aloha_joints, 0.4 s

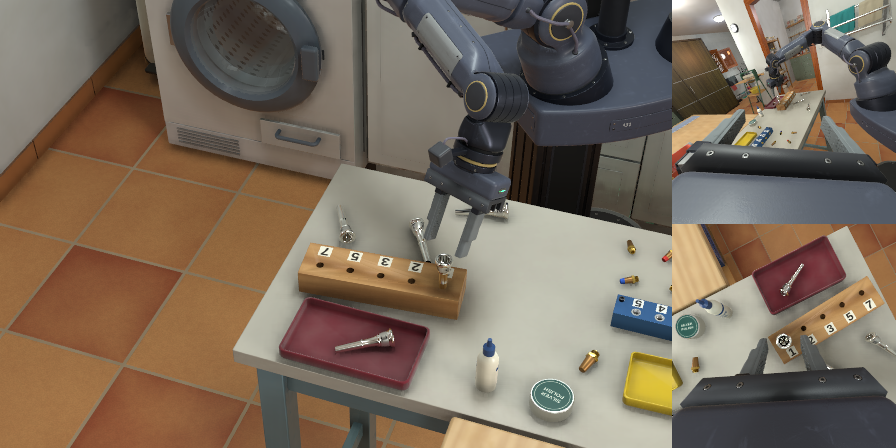R joints -98 -42 -101 94 94 -73 -106, 442 -551 132, 19 -38 -91, -89 -46 0, 47. L joints 19 35 14 88 53 89 35, 468 92 286, -18 -98 -7, -89 20 -40, 110. Torso joints 514. Camera 1511 -1075 1252, -70 23 -68, 34 94 -3
[0.339, 0.612, 0.248, 1.539, 0.926, 1.548, 0.614, 1.00, -1.706, -0.727, -1.766, 1.644, 1.636, -1.267, -1.856, 0.42, 0.514]

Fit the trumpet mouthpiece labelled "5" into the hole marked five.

[0.339, 0.613, 0.248, 1.538, 0.926, 1.548, 0.614, 1.00, -1.714, -0.766, -1.797, 1.645, 1.596, -1.240, -1.850, 0.35, 0.514]
